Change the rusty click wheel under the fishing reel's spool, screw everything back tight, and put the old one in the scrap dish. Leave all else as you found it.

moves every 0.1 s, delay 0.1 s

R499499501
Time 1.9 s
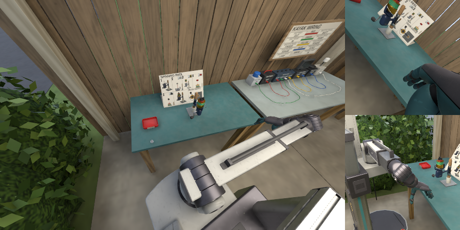C550 R655666354500600500452500588093t515490622i521603619m504605623r487605619l472601598e648616323

R499499501500504500500
R499500500500509500500
R499500500500517500500
R498499500500526500500
R498499500500529499500
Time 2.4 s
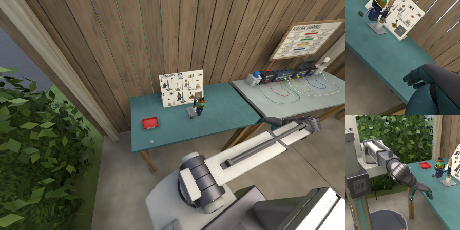C550 R655666354499600500470500595093t515490622i521603619m504605623r487605619l472601598e644616321

R499499500500527499500
R499499501500522500500
R499499501500515500500
R498499501500508499500
hold
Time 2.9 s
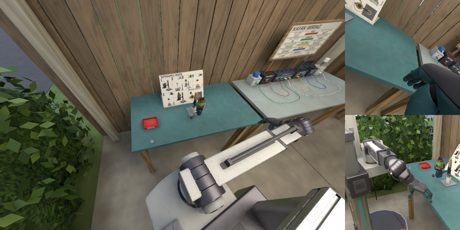C550 R655666354499600500510500599093t515490622i521603619m504605623r487605619l472601598e633616317

R499500501
hold
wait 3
R498499501
hold
hold
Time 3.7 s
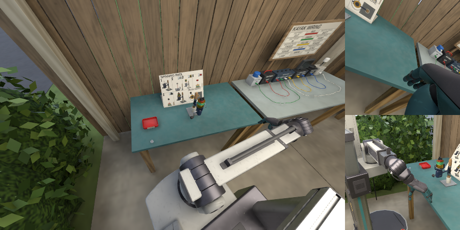C550 R654666355500600500511500599093t515490622i521603619m504605623r487605619l472601598e632616318

hold
B496500501
B486499505
B473497509
B461496513
B451495517
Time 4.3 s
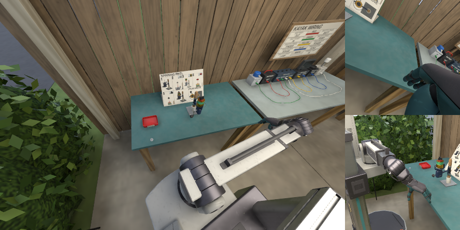C550 R653667354500600499511501599093t515490622i521603619m504605623r487605619l472601598e631616317

B444494519
B440493520
B439493521
B441494521
B446494519
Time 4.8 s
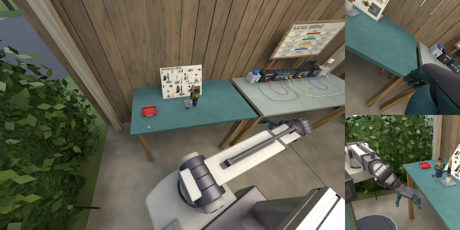C550 R657666356500600500509500600093t515490622i521603619m504605623r487605619l472601598e635616319

B454495515
B465497511
B478498508
hold
hold
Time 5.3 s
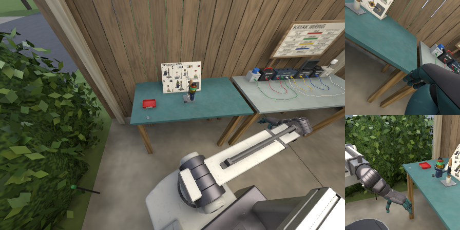C550 R649666354500600500512500599093t515490622i521603619m504605623r487605619l472601598e626616317

hold
hold
hold
hold
hold
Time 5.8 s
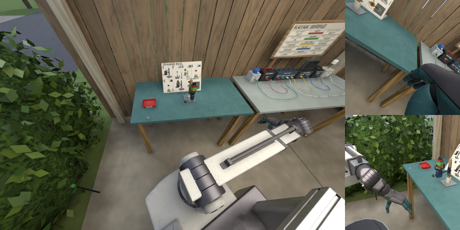C550 R650666353500600500512500599093t515490622i521603619m504605623r487605619l472601598e627616316

hold
Rr500498501
Ri501500500m501500500r500479503l500492504
Ri502500500m502500500r500454495l502470507
Ri502500500r503436471l507443493
Rr504451462l509443472
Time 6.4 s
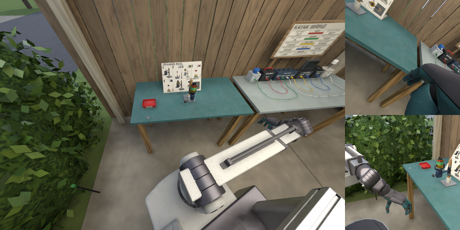C550 R650666353500600500512500599093t515490622i523603619m505605623r487571620l472581605e627616316

Rr503476469l509465470
Rr501493485l505487477
hold
R498498502t500502500i500498501m500498500r500498493l501499495
R493494506t500506500i500495502m500494500
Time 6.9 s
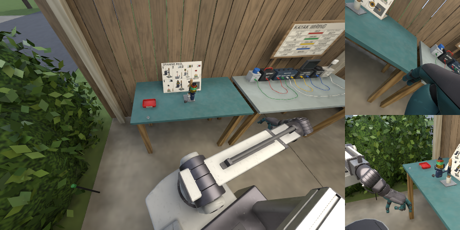C550 R650666353500600500512500599093t515490622i523603619m506605623r491533583l482533572e627616316

R486487511t500509500i500493502m500491500
R478479518500499500500t500510500i500491502m500490500
R471472525500498500500t500510500i500490502m500490500
R467469528500498500500t500511500m500489500
R466468528t500511500i500492501m500489500
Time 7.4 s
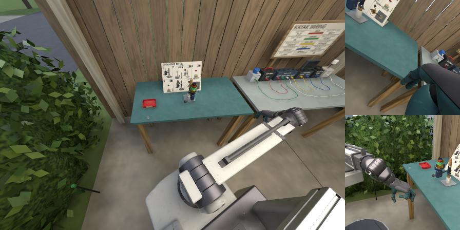C550 R640656362500600499510501599073t515503622i523591622m506591623r491532579l482533570e619609322

R466468528501499500500i500492501m500495500
R466468529501498500500t500503500i500496500m501500500
R466468529500498501500t500505499i500493500m500495499r501499497l500499499
R466469529500498501500t500495500i500501500m500498500r500499499l500500501
R466471529t500498500i501500500m500498500l500500501
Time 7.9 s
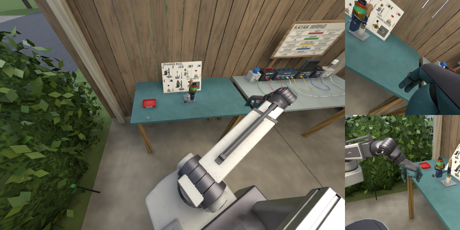C551 R622638378500600499508501600053t515514622i523581623m506582623r491532578l482532570e605595335

R464473530501498500500t500501500i500498500m500498500
R463476532t501519497i499490499m500491498r500499497l501500498
R461480533500498501500t500501500i500501500m500501500r500500499l501500501
R460486534500498501500i500503500
R460491535501498500500
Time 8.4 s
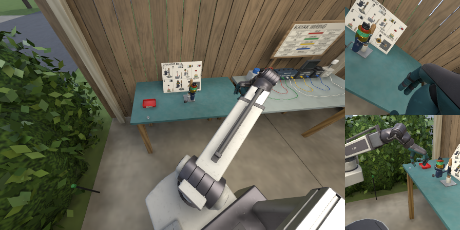C551 R602625395500600499504501600045t516519621i523579623m506579622r491531578l482532570e590583349

R459495536501498500500
R458498536500498501500
R458500536500498501500
R459501535501498500500
R459500535501498500500
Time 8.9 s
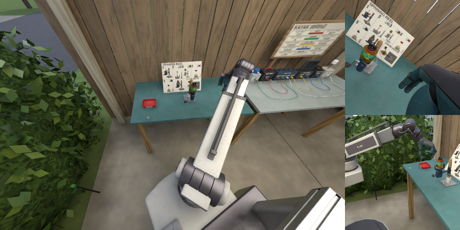C551 R580623415500600499501501600054t515513622i523581623m506582623r491531578l482532570e574581365

R459500536501498501500
R459500536501498500500
R458500536501498500500
R458500536501498500500
R460500535500498501500
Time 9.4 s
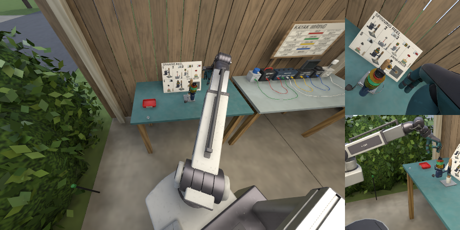C551 R558623434501600500497500600054t515513622i523581623m506582623r491531578l482532570e557580382

R464500531500498501500
R470501526
R479500519501499500500
R487500512
R494500505
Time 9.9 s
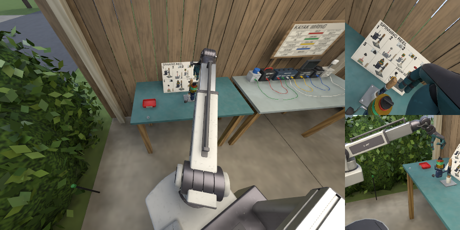C551 R543623448500600500495500600054t515513622i523581623m506582623r491531578l482532570e544580397

hold
hold
hold
R499500501
R499501501500501500500
R500503502500507500500t500505500i500497500m500498500r500500498l500500499
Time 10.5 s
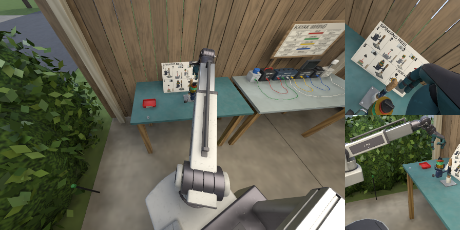C551 R542623449500600500495500600054t515513622i523581623m506582623r491531578l482532570e542580398

R501506503500514500500t500501500i500499500m500499500r500500499l500501500
R501510504500524500500t500504500i500498500m500498500
R501513505500532500500t500499500i500501500m501500500
R501514506500536500500m501500500
R501514507500537499500m500501500
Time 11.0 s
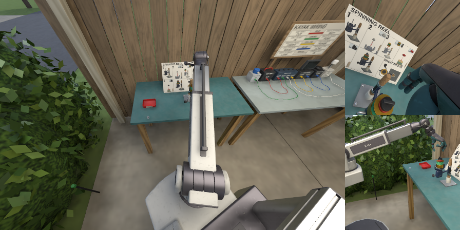C551 R543628450499600500535500594050t515516622i523580623m507581623r491532578l481532570e535583399

R501515506500538499500m499500500
R501515506500538500500
R502514506499538500500
R502515507499538499500
R501515507499536499500
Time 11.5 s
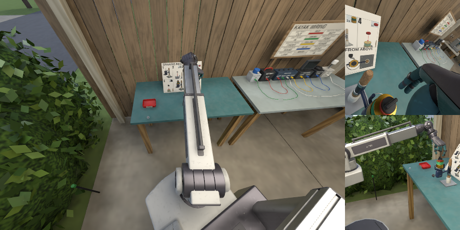C551 R544636453499600500588501548051t515515622i523581623m506581623r491532578l481532570e522589410

R502515505499533500500
R501516503499526500500
R500515502499519499500
R500513501500513499500
R500510501500508500500
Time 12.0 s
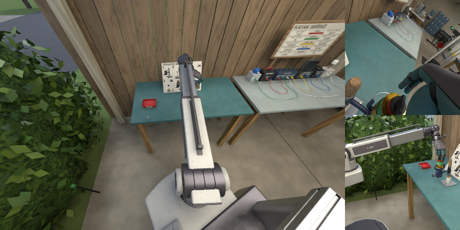C551 R545644455500600500600500501051t515515622i523581623m506581623r491532578l481532570e517596426

hold
R499502501
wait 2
R500500500
hold
R501500500
hold
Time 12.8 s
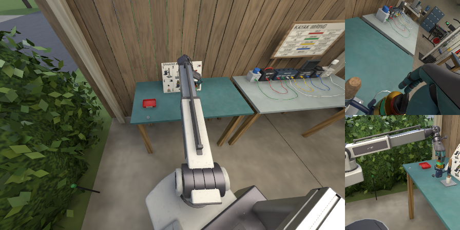C551 R545646455500600500600500496051t515515622i523581623m506581623r491532578l481532570e517599428

hold
hold
R498498498t500503500i500496500m500496500
R497496495t500507500i500493500m500493500
Rt500510500i500490500m500490500
Rt500509500i500489500m500489500
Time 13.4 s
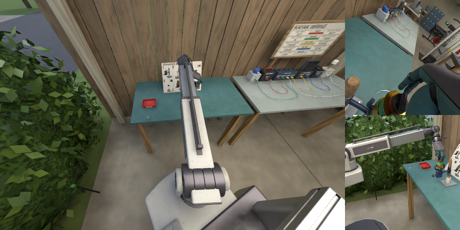C551 R545645454500600500600500496045t515517622i523577623m506577623r491532578l481532570e516598426

Ri500489500m500489500
Rt500498500i500496500m500498500
Rt501510496i499496498m500498498r500499498l501500499
Rt503527489i498488496m500491495r500499496l501499497
Rt505539481i498480493m499483491l502499496
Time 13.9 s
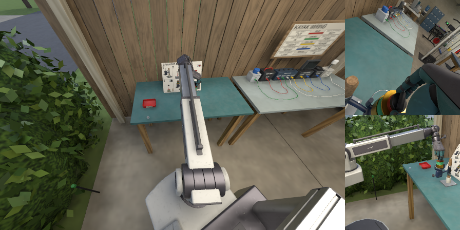C551 R545645454500600500600500496029t515523622i523567623m506567622r491531578l482532570e516598426

Rt504536483r500499496l502500496
R500499500t504537482i497478493m500481492r500499496l502500496
R500499500500498500500t504537482r500499496l501500496
R500499500500483500500r500499496l501499496
R500499500500466500500r500499496l500499496
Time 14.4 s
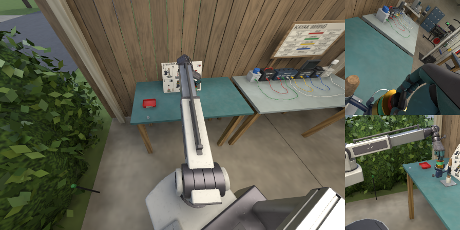C551 R544645454500600500600500497024t516526621i523566622m507565621r491530572l483531563e516598426

R499499500500458500500t501538481m498483492r500499496l500500496
R499499501501457499500t497538481m498485493r500499496
R499499501501457499500t494537481r500500496
R499500501501457500500t494537482i499477493m500485493r500500496l501500499
R499500500500457500500
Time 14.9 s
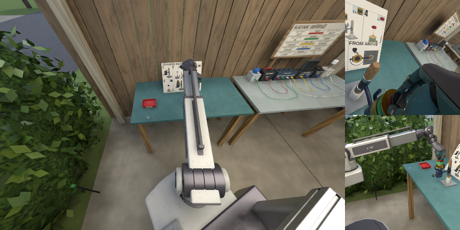C551 R544645454500600499577500564023t522527621i522567623m505564621r492529567l483531557e524598408

R500500499500458500500t498536482i498478493m500482492r500500497
R501500500501464501500
R501500500501473501500
R501500500500485500500
Rm502480490
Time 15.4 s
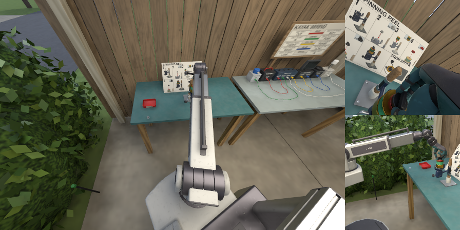C551 R544645454501600501517499598023t515527621i524566623m504566622r492528565l483531556e539599401

hold
hold
hold
hold
R501499499t501520493i498490497m498489496r500500499
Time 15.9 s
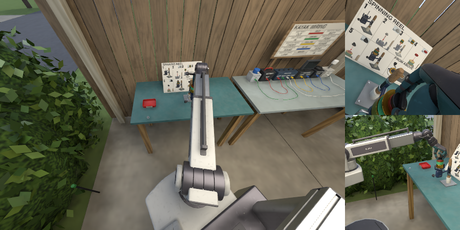C551 R544645454501600501513499599024t514527621i525565623m509567622r492528565l483531556e540599401

Rt501500500i500501500m499500500r500500501l500500501
Rt500499500m500501500r499500500l499500500
R500498500i499500500r500500499l500500499
R500493500t500500499i499500500m501500500r500500499l501500500
R500487499502500500500t500500499l501500500
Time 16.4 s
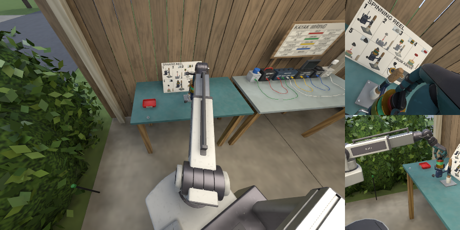C551 R544645454501600501513499599029t515525621i526568623m509569623r491528565l483531556e540598401

R499484498508500500500t500496500i500503500m500504500r500500501l500500501
R499483498514500499500t500492500i499507499m499508500r500501506l500500506
R499486498517500498500t500491501i498510500m498509500l499500510
R499490498517500498500t501496501i498506500l500500506
R499494498513500498500m498502500r500501503l499501508
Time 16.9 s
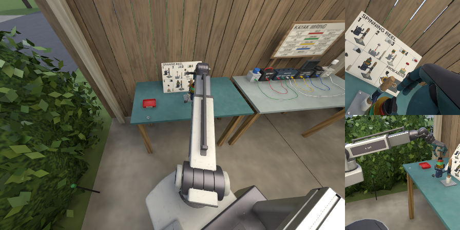C551 R544637454503598518513481597044t514517621i525576623m508576623r492529570l483531561e539597393

R499496499509500499500r500501503l500501506
Rt500501500r500501503l500501506
Rr499501503l500501502
Rr499501503l500501502
hold
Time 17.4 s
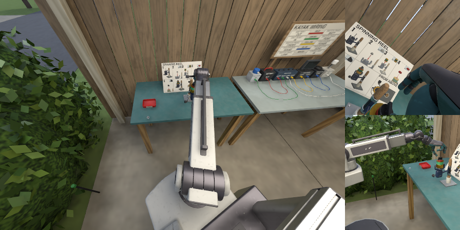C551 R544635454504595532512467594046t515517622i524578623m506578623r491531577l481532569e538600386

hold
hold
Rl501500501
R499501501
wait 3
Rt504502501i500504500m500501500
Rt528516499i502520497m500512502r500501503l500501502
Rt549538487i502539489m500537498r497524531l497506513
Rt547557470i502549476m499554487r491571538l487535531
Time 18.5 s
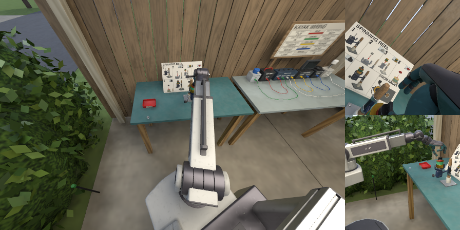C551 R544635454504595532512468594048t524520623i524585623m506581623r491532579l482532571e538600387

Rt520565458i502540474m498554475r493595516l480573519
Rt491554463i501523481m498534478r495580488l482578494
Rt482532477r499541479l489551481
Rt491510493i499499501m499504496
Rt496495504i494478518m499484513r500497502l499503497
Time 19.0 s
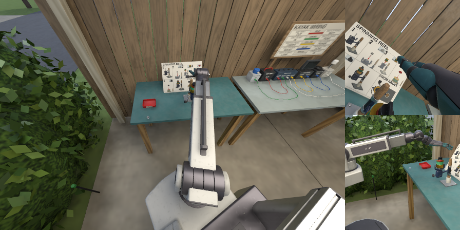C551 R544635454504595532512468594027t561601575i527639594m505647600r483633602l461614587e538600387

Rt495480511i490448528m499438523r502460519l501486511
Rt485466512i493425521m501407504r505417508l509447518
Rt474457503i498434506m502414477r507411480l517424498
Rt472461494i500464498r507438462l517436479
Rt480474496i501485497l516467472
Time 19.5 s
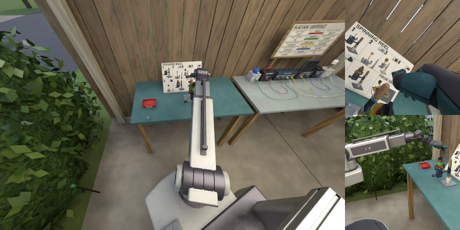C551 R544635454504595532512468594000t542572586i517565622m505556611r487557610l464566602e538600387

Rt489488496i500496499m501494492l508491483
Rt496496499m501496493r500498494l502497493
R502502502t498498498i500498499m501497494r500499498
R505506502i500497499m500499497r500500498l501499498
R508510502m500499498
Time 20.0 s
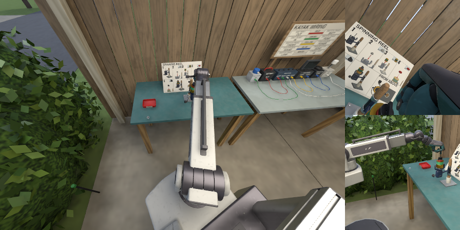C551 R545635454504595532512468594000t522546580i518550619m506537590r491531579l480533573e538600387

R510514502
R509515502l500500499
R504512502i500501500
R499508504
R495503508i500500501
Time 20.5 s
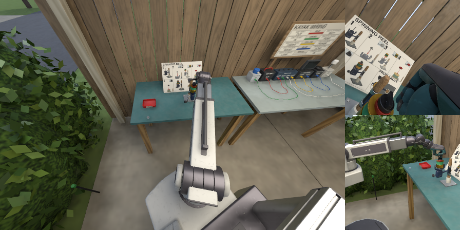C551 R549642454504595532512468594000t522545580i518548618m506537589r491532578l480532571e542606387

R490500508i500499500
R485500504
R483500499i500499500
R484500494i500499500
R487499490i500499500
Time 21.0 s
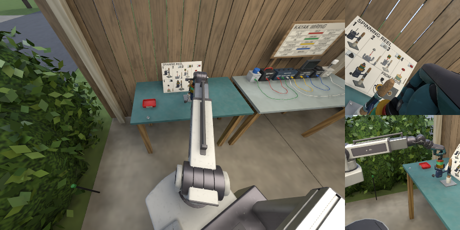C551 R544643456504595532512468594000t522545580i518550619m506537589r491532578l480532571e537606389

R492499488
R499500488
R505500489i501497499
R511500492i501496499
R515500497
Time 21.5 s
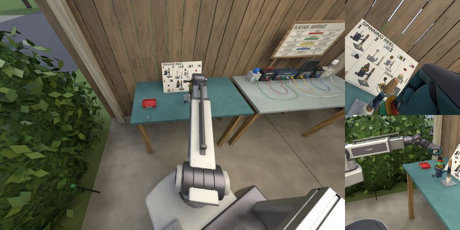C551 R541643451504595532512467594000t522545580i517552620m506537589r491532578l480532571e535606383

R517500502i500496499
R517500507
R513500511i499502501
R507500514
R500500514
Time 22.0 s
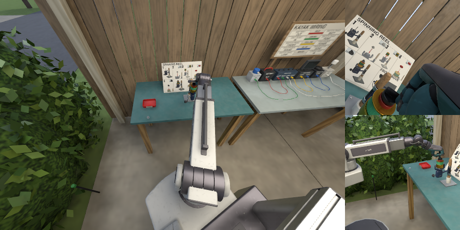C551 R549642452504595532512468594000t521544580i518545618m506537589r491532578l480532571e542606385

R494500512i499504501
R488500509i499504501
R484500505i499504501
R482500500i499504501
R483500495
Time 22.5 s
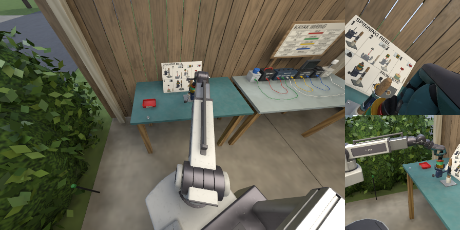C551 R546642457504595532512468594000t521545580i518550619m506537589r491532578l480532571e539606390

R486500491
R490500488
R497500488
R504500489
R510500492
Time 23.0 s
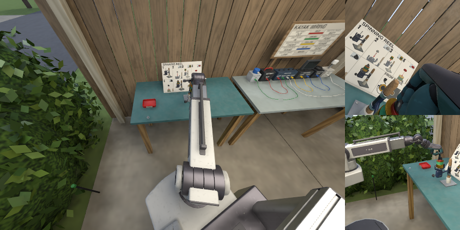C551 R540642452504595532512467594000t522545580i517554621m506537589r491532578l480532571e535606385

R515500496i500496499
R517500501i500496499
R518500506i500498499
R515500510
R508500513
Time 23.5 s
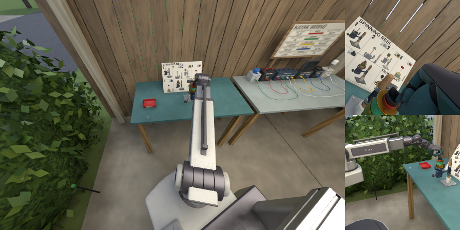C551 R548642451504595532512468594000t522545580i518546618m506537589r491532578l480532571e541606384

R502500514i499505502
R496500513i499506502
R490500509i499506502
R485501505i499505502
R482500501i499507502
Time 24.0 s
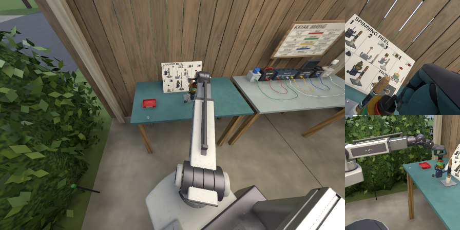C551 R548642456504595532512468594000t522545580i518547618m506537589r491532578l480532571e541606389

R482500497
R485500492i499503501
R489500489i500497499
R496500488
R502500489
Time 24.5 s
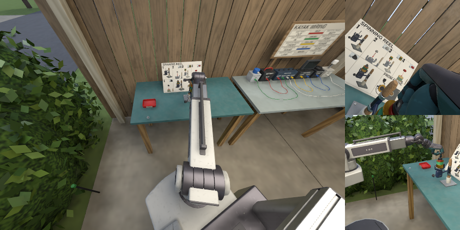C551 R540642454504595532512467594000t522545580i516558621m506537589r491532578l480532571e535606386

R508500491i501492498
R514500495i501491497
R517500499i501491497
R518500504i501492497
R515500509i501494498
